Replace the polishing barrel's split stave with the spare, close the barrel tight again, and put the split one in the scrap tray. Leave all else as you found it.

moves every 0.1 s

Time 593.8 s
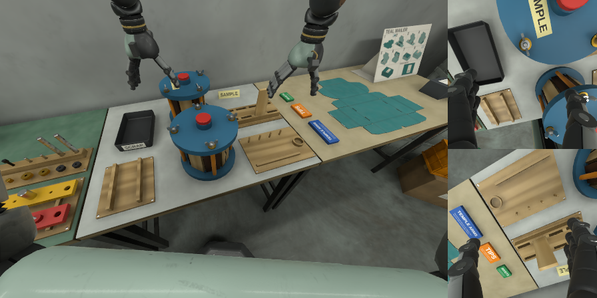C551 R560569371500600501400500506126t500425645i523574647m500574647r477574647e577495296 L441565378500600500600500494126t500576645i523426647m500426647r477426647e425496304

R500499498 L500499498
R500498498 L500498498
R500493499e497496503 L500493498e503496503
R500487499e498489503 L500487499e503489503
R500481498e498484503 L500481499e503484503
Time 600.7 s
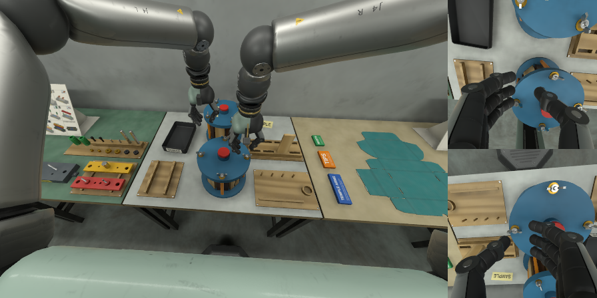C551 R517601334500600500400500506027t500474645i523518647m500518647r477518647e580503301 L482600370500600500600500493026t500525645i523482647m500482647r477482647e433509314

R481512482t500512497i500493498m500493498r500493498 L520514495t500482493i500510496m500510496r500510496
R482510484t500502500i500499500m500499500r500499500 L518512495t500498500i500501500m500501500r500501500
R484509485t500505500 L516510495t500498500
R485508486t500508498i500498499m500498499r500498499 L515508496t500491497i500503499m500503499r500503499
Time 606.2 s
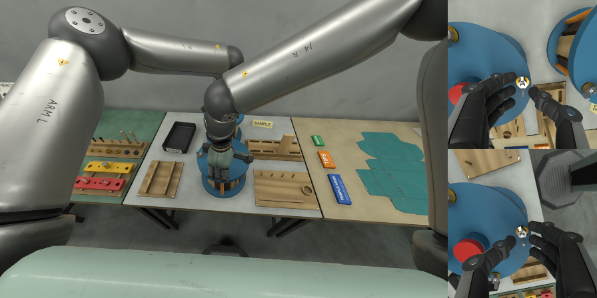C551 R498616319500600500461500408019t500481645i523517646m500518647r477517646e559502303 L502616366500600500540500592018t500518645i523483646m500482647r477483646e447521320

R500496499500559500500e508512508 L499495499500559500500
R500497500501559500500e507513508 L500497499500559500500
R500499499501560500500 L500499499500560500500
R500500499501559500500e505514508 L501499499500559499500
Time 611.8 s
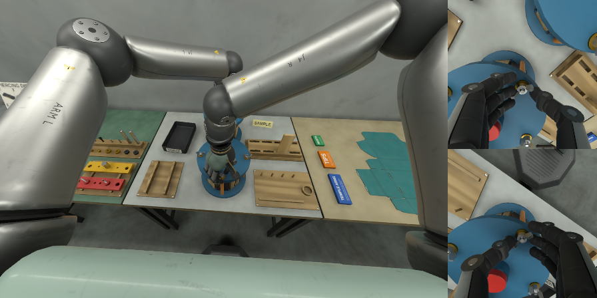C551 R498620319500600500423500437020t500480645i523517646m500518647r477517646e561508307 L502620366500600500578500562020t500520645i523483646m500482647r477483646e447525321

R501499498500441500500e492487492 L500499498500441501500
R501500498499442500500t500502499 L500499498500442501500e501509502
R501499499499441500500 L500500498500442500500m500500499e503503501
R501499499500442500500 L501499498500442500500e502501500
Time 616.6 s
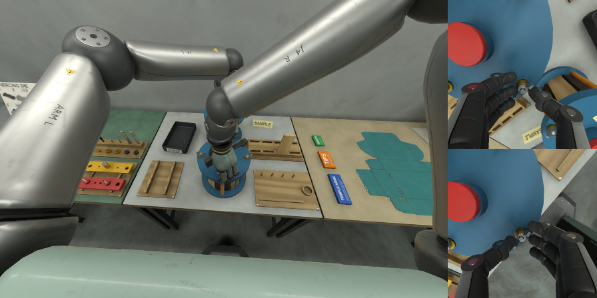C551 R499619319500600500551500414018t500481645i523517646m500517647r477517646e554497300 L503619366500600500450500587017t500518645i523483646m500483646r477483646e446527322

R501492499501559500500t500501500e511509507 L501492499500559500500t500500499
R500492500501560500500t500500501m500500499e509508506 L501492499500560500500t500501500
R499493499501560500500t500499500m500501499e509509507 L500492499500560500500
R499493499500560500500t500499500m500501500e509511508 L499493499500560499500t500501501
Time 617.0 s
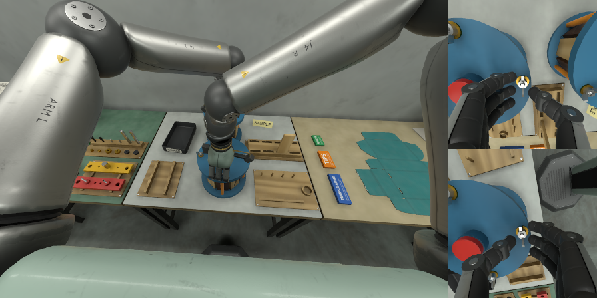C551 R498616319500600500477500403018t500481645i523517646m500517646r477517646e559500302 L503616366500600500525500597018t500518644i523483646m500482647r477483646e448520319

R499495499500560500500e509511508 L499495499500560499500
R500497499501559500500e507513508 L499497499500559500500
R500498499501560500500 L500498499501560500500
R500499499501559500500e506514508 L500499499500559499500
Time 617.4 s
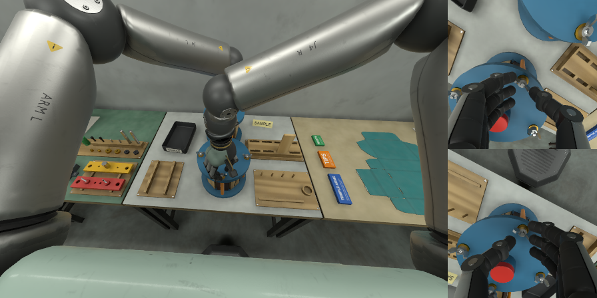C551 R498614319500600500405500468020t500481645i523517646m500518647r477517646e562505306 L502614366500600500595500531019t500519645i523483646m500482647r477483646e451513316

R500500499501560500500 L500499499500560499500
R499501500501558500500e503512507 L500500499500558500500
R500502499500558500500 L500501499500558500500e508496497
R500505499500556500500 L501505499500556499500e501506503
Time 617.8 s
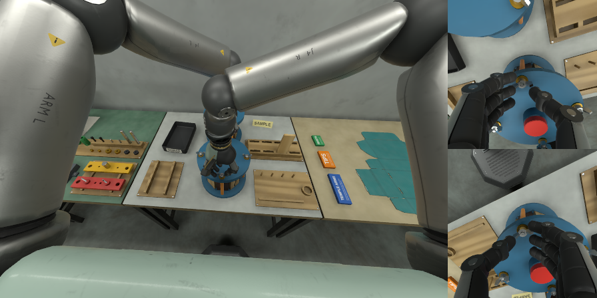C551 R498615319500600500409500541020t500481645i523517646m500518647r477517646e564511309 L502615367499600500590500457019t500519645i523483646m500482647r477483646e455508313

R500509499501557500500 L500509500500556499500e502506503
R500510499501527500500 L499510500501526500500e498513507
R500508499500481500500 L500508499501481500500e488525515
R500505498499450500500 L499505498500450500500e483533518
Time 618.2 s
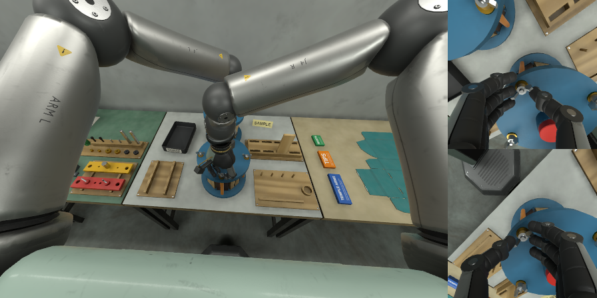C551 R498619319500600500421500561020t500480645i523517646m500518647r477517646e564515311 L502619367500600500578500438019t500519645i523483646m500482647r477483646e452514316

R499501499500442500500 L498501498500442500500e487527513
R500500499500440500500 L498500499500440500500
R500499498499442500500 L500499499500442501500
R500499498499442500500t500501500m500499500e493488494 L500499498500442501500e499513505
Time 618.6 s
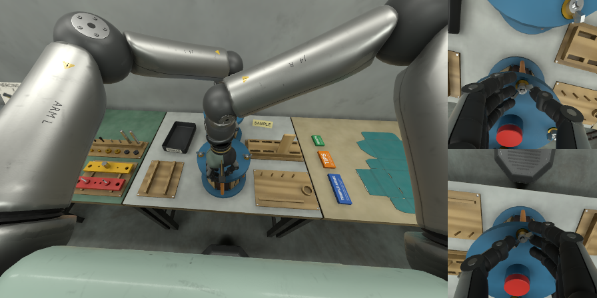C551 R498619319500600500402500478020t500480645i523517646m500518647r477517646e562510308 L502619367500600500598500520020t500520645i523483646m500482647r477483646e447523321

R500500498499441500500 L500500498500441500500t500499499
R500499498500441500500e492487492 L500499498500441500500m500501500
R500499498500443500500 L500499498500443500500e501508502
R501499499499443500500 L500499498500443500500t500498499e503503501
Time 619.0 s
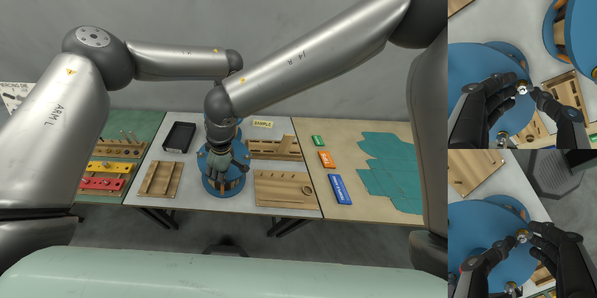C551 R498619319500600500453500412020t500480645i523517646m500518647r477517646e559504305 L503619366500600500548500588021t500520645i523483646m500482647r477483646e446527322

R501499499499443500500 L501499498500443500500e503501500
R501499499500443500500 L501499498500443500500e504500500
R501499499500443500500t500502500 L501499498500443501500m500501500
R501499498499442500500 L500499498500442501500t500498500e504503501
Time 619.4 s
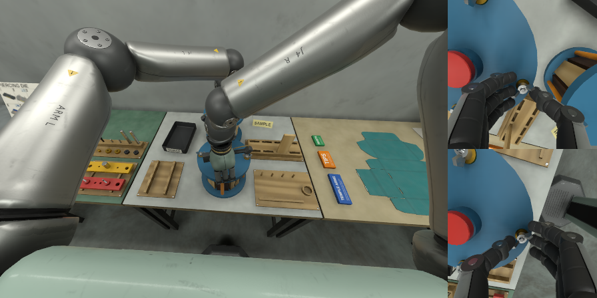C551 R499619319500600500536500407020t500480645i523517646m500518647r477517646e555499301 L503619366500600500466500594020t500520645i523483646m500482647r477483646e446528322

R501500499499442500500 L501500499500442500500
R501499499500456500500e491491492 L500498499500456500500m500501500
R500497498500499500500 L499497498500499500500t500498500
R500495498500540500500 L500495498500540500500
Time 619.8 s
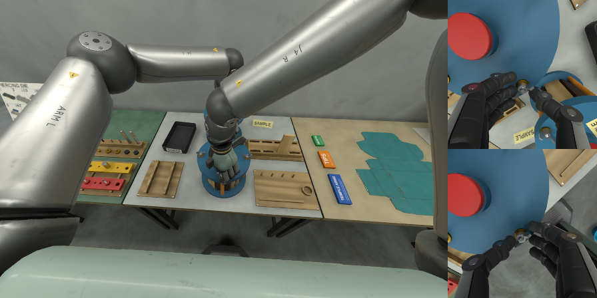C551 R499619319500600500562500421019t500481645i523517646m500517647r477517646e553496299 L503619366500600500439500580018t500519645i523483646m500483647r477483646e446529323

R500493498501557500500e512509508 L501492498500557500500
R500492499501559500500t500500499e511508506 L501491499500560500500t500501500m500499500
R500491499501559500500t500499500e511508507 L499491499500559499500
R499492499501561500500e510510508 L499492499500560499500
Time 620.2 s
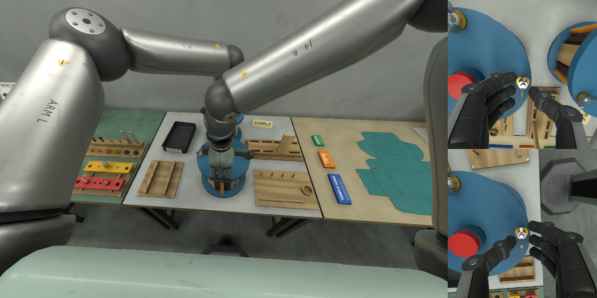C551 R499615319500600500479500402018t500481645i523517646m500517647r477517646e558499302 L502615366500600500523500597019t500519645i523483646m500482647r477483646e447522320

R499494499501559500500e509511508 L499494499500559500500
R499496499501560500500e508512508 L500496499500560500500
R500498500500559500500e506513508 L500497499500559499500
R500499500500559500500 L500499499500560499500
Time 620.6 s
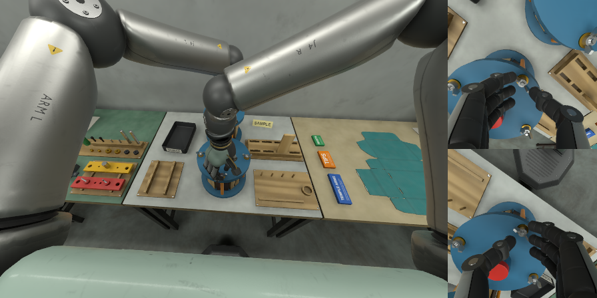C551 R498614319500600500416500445019t500481645i523517646m500517647r477517646e562504305 L502614366500600500585500553019t500519645i523483646m500482647r477483646e450514317

R500499499501560500500 L500499499501560500500
R500500499501559500500e505513508 L500499500501558500500e513486491
R500501499501558500500 L500500499500558500500
R500503499501556500500 L500503499500556500500e507499498
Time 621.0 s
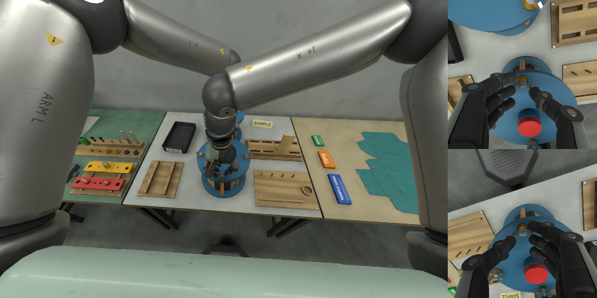C551 R498615319500600500408500540019t500481645i523517646m500517647r477517646e564510308 L502615367499600500591501458019t500519645i523483646m500482647r477483646e455508313

R500507499501557500500 L500507499500557499500e502506503
R500510500500548500500 L500510500500548499500e502507504
R499509499500510500500 L500510499500510500500e494519511
R500507498500466500500 L500507498500466500500e484532518
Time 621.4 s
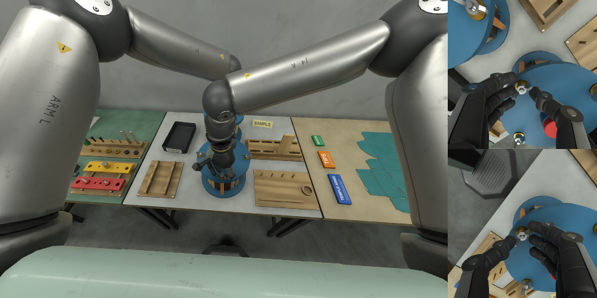C551 R498618319500600500435500576019t500481645i523517646m500517647r477517646e565515311 L503618367500600500564500423019t500519645i523483646m500482647r477483646e454512315

R500503498500444500500 L498503498500443500500e483531516
R499501499500440500500e494487494 L498500499500440500500
R499500498499441500500 L499500499500441501500m500501500
R500499498499440500500e493487493 L499499499500440501500t500499500
